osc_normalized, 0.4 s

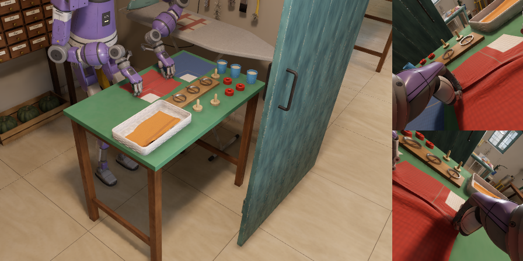R 316 -68 813, 1 0 -100, 100 2 1, 0, tips 15 44 121, 21 53 123, 4 57 123, -13 55 122. L 317 150 813, 1 -1 -100, -100 -2 -1, 0, tips 16 -43 121, 21 -57 124, 4 -57 124, -13 -56 122. Base. Camera 1549 -1185 1853, -47 63 -61, 77 63 5

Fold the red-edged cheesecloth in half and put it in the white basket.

[0.000, 0.000, 0.000, 0.000, 0.000, 0.000, 0.88, -0.006, -0.052, 0.018, 0.003, 0.026, 0.012, 0.000, 0.013, 0.008, 0.000, -0.006, 0.003, 0.000, 0.000, 0.000, 0.000, 0.000, 0.000, 0.85, -0.003, 0.042, 0.014, 0.000, -0.022, 0.012, 0.000, -0.008, 0.004, 0.000, 0.006, 0.000, 0.000, 0.000, 0.000]
